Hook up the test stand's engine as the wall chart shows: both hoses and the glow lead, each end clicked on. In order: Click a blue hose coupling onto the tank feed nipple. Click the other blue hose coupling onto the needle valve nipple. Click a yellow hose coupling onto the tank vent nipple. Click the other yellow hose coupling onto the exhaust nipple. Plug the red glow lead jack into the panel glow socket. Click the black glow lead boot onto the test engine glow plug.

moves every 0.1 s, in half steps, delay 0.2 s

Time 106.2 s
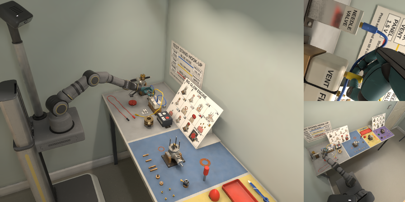C534 R513749633575547453559488580000t510530589i515547591m506538552e413689587

R501494497
Rt506517490i504484488m500499503
R501496497t503503498i500499497m500498506
Rt502492502i499511500m500497508
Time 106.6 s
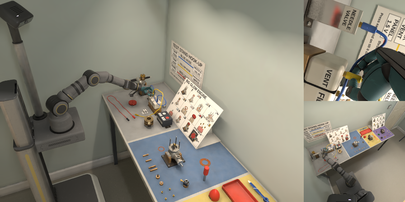C534 R513748633574547452559488580000t512530590i516547591m506538552e412689587

Rt501490501i498512500m500499505
Rt501489501i498513500
Rt501494500i499509500m500501503
Rt500499500i499506500
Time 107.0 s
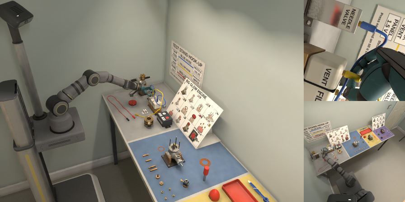C534 R513748632574547452559489580007t514525591i515554591m506536559e412688587

R498498501
R482490513
R462480526i500500501
R443470534499502507500i500499501
